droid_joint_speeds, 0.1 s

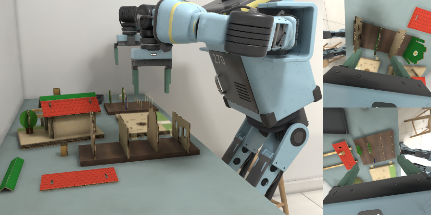R joints 106 67 -68 120 95 -105 -37, 415 -328 203, -2 0 -100, -100 1 2, 110. L joints 113 48 -82 113 93 -97 -24, 455 215 177, -1 0 -100, 100 1 -1, 83. Torso joints 429. Base. Camera 695 1144 361, -27 -93 -24, -96 28 1

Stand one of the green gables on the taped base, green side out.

[0.00, 0.01, 0.00, 0.00, 0.00, 0.00, -0.01, 0.00, -0.33, 0.06, -0.14, 0.07, -0.38, 0.29, -0.06, 0.54, 0.000, 0.000, 0.000, 0.00]
